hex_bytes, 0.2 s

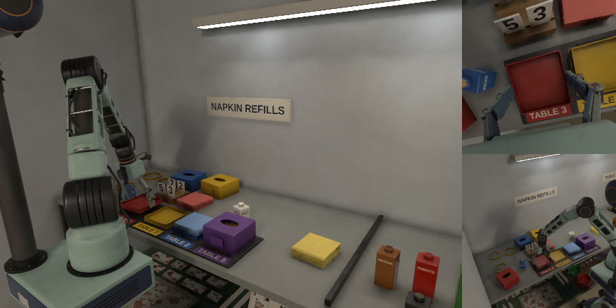R -381 519 1213, 13 98 16, 80 -1 -59, 119. Base. Camera 562, -1 27 96, 100 3 0

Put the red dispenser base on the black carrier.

7D67F083D8008008002A7800800800
